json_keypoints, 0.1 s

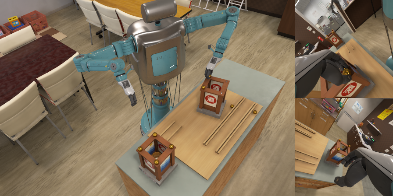R 400 -361 1155, 0 0 -100, 100 0 0, 46, tips 15 16 124, 21 77 125, 5 77 125. L 358 220 1055, 0 0 -100, -48 88 0, 22, tips 16 -28 124, 24 -65 125, 7 -66 125. Base. Camera 1280 -565 2101, -65 22 -73, 42 90 -10
{"right": {"points": [400.0, -361.5, 1275.4, 367.4, -361.2, 1155.3, 433.0, -361.1, 1155.4], "thumb": [15.1, 16.2, 124.0], "index": [20.7, 77.0, 125.1], "middle": [4.6, 76.7, 125.3]}, "left": {"points": [358.9, 220.0, 1174.6, 348.4, 238.2, 1054.6, 368.5, 201.2, 1054.6], "thumb": [15.6, -28.4, 124.3], "index": [23.6, -64.9, 125.5], "middle": [6.7, -66.0, 124.9]}, "base": [0.0, 0.0, 0.000]}

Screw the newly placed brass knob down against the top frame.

{"right": {"points": [400.0, -361.1, 1275.7, 367.3, -361.0, 1155.7, 433.1, -360.8, 1155.8], "thumb": [15.5, 15.6, 124.2], "index": [20.7, 76.8, 125.1], "middle": [4.7, 76.8, 125.3]}, "left": {"points": [359.9, 220.0, 1174.6, 355.2, 232.3, 1054.7, 363.8, 209.2, 1054.5], "thumb": [15.6, -38.4, 122.3], "index": [23.6, -59.9, 124.4], "middle": [5.7, -62.0, 123.9]}, "base": [0.1, -0.1, 0.000]}
